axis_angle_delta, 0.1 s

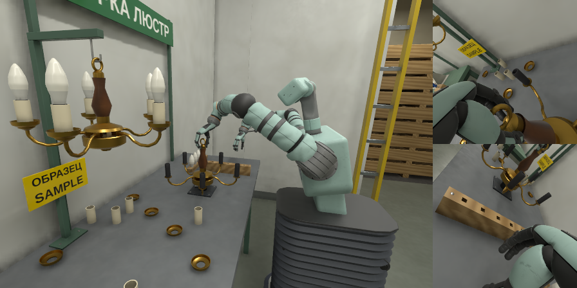R 462 -440 121, 0 0 -100, 50 87 0, 46, tips 13 10 105, 20 68 105, 5 68 106. L 571 3 237, 0 0 -100, -60 -80 1, 25, tips 13 -21 105, 20 -59 105, 5 -59 105. Base. Camera 246 972 498, 25 -94 -24, -96 -26 2

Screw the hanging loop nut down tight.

right position: 0.0 0.0 0.0; gripper: 4.6; thumb: 0.0 -0.1 0.0; index: 0.0 0.0 0.0; middle: 0.0 0.0 0.0
left position: -0.1 -0.1 0.1; rotation: 0.02 0.01 1.00 4.5; gripper: 2.0; thumb: 0.0 -0.1 0.0; index: 0.0 0.4 0.0; middle: 0.0 0.4 0.0
base: 0.0 0.0 0.0
